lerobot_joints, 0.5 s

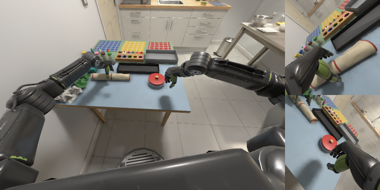R joints 81 64 -79 124 59 -72 54, 462 -221 118, -1 0 -100, 99 16 -1, 28, tips 15 25 125, 21 69 125, 4 69 125, -13 68 122, -27 71 109. L joints 75 25 -75 61 57 -54 28, 689 150 44, 5 -2 -100, -98 21 -5, 85, tips 15 4 125, 21 -95 127, 4 -98 125, -13 -98 122, -28 -96 106. Torso joints 336. Base. Camera 97 -11 517, 60 -9 -79, -14 -99 0
{"right_j1.pos": 80.7, "right_j2.pos": 63.6, "right_j3.pos": -78.7, "right_j4.pos": 124.0, "right_j5.pos": 59.2, "right_j6.pos": -71.9, "right_j7.pos": 54.3, "right_grip.pos": 30, "right_thumb_x.pos": 15.4, "right_thumb_y.pos": 25.2, "right_thumb_z.pos": 124.6, "right_index_x.pos": 20.9, "right_index_y.pos": 68.8, "right_index_z.pos": 125.5, "right_middle_x.pos": 4.0, "right_middle_y.pos": 68.5, "right_middle_z.pos": 125.5, "right_ring_x.pos": -12.7, "right_ring_y.pos": 68.5, "right_ring_z.pos": 121.9, "right_little_x.pos": -27.4, "right_little_y.pos": 71.1, "right_little_z.pos": 109.5, "left_j1.pos": 74.6, "left_j2.pos": 25.4, "left_j3.pos": -75.4, "left_j4.pos": 61.2, "left_j5.pos": 57.1, "left_j6.pos": -53.5, "left_j7.pos": 27.9, "left_grip.pos": 89, "left_thumb_x.pos": 15.1, "left_thumb_y.pos": 3.6, "left_thumb_z.pos": 124.7, "left_index_x.pos": 20.5, "left_index_y.pos": -95.2, "left_index_z.pos": 127.2, "left_middle_x.pos": 4.1, "left_middle_y.pos": -97.7, "left_middle_z.pos": 125.3, "left_ring_x.pos": -12.6, "left_ring_y.pos": -98.3, "left_ring_z.pos": 121.5, "left_little_x.pos": -27.7, "left_little_y.pos": -96.3, "left_little_z.pos": 106.4, "t1.pos": 335.7, "forward.pos": 0.0, "left.pos": 0.0, "turn_left.pos": 0.0}

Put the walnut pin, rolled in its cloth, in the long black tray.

{"right_j1.pos": 80.5, "right_j2.pos": 63.6, "right_j3.pos": -78.8, "right_j4.pos": 124.0, "right_j5.pos": 59.0, "right_j6.pos": -71.7, "right_j7.pos": 54.3, "right_grip.pos": 30, "right_thumb_x.pos": 15.3, "right_thumb_y.pos": 24.9, "right_thumb_z.pos": 124.6, "right_index_x.pos": 20.8, "right_index_y.pos": 69.4, "right_index_z.pos": 125.5, "right_middle_x.pos": 4.1, "right_middle_y.pos": 68.7, "right_middle_z.pos": 125.1, "right_ring_x.pos": -12.7, "right_ring_y.pos": 68.5, "right_ring_z.pos": 121.8, "right_little_x.pos": -27.4, "right_little_y.pos": 71.2, "right_little_z.pos": 109.5, "left_j1.pos": 73.2, "left_j2.pos": 25.7, "left_j3.pos": -77.4, "left_j4.pos": 61.0, "left_j5.pos": 56.5, "left_j6.pos": -50.7, "left_j7.pos": 29.1, "left_grip.pos": 75, "left_thumb_x.pos": 15.1, "left_thumb_y.pos": -14.0, "left_thumb_z.pos": 126.6, "left_index_x.pos": 21.5, "left_index_y.pos": -94.7, "left_index_z.pos": 127.3, "left_middle_x.pos": 4.1, "left_middle_y.pos": -92.7, "left_middle_z.pos": 125.3, "left_ring_x.pos": -12.6, "left_ring_y.pos": -98.1, "left_ring_z.pos": 121.6, "left_little_x.pos": -28.3, "left_little_y.pos": -98.0, "left_little_z.pos": 105.2, "t1.pos": 337.0, "forward.pos": 0.2, "left.pos": 0.0, "turn_left.pos": 0.0}
